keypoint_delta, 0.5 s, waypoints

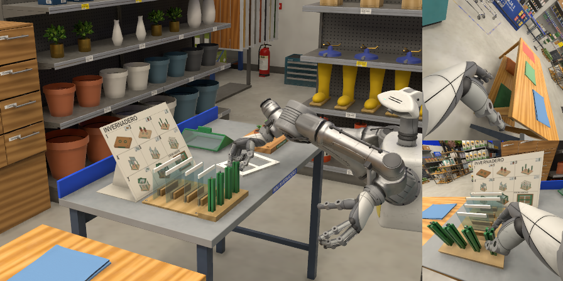R 88 742 1895, -35 76 -56, -84 1 54, 13, tips 15 30 134, 17 71 135, 7 47 81, -11 43 71. L 303 709 1382, -90 36 25, 8 -43 90, 104, tips 9 10 133, 25 -112 135, 6 -113 135, -11 -113 131. Base. Camera 865, 0 32 95, 100 1 0

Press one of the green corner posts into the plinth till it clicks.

R500500500489500507511499493t503527491i504475491m500500496r500501497 L500500500500500500500500500 B500500500
